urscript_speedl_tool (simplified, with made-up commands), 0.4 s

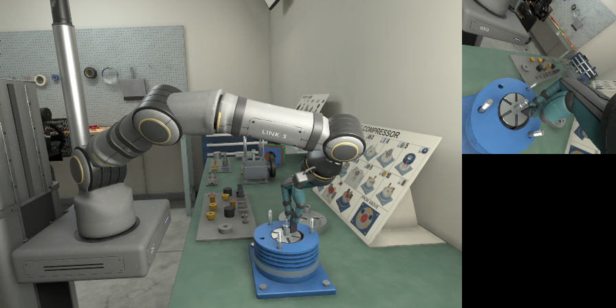R 123 254 543, -3 100 4, -40 -5 92, 0, tips 13 31 104, 20 43 106, 5 45 104. Base. Camera 368, -1 20 98, 100 4 0

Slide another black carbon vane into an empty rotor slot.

speedl(in_tool([0.000, 0.000, 0.016, -0.01, 0.03, 0.00]), a=5)
rq_move(255)
set_thumb([0.000, 0.000, 0.000])
set_index([0.000, 0.000, 0.000])
set_middle([0.000, 0.000, 0.000])
set_base([0.000, 0.000, 0.000])
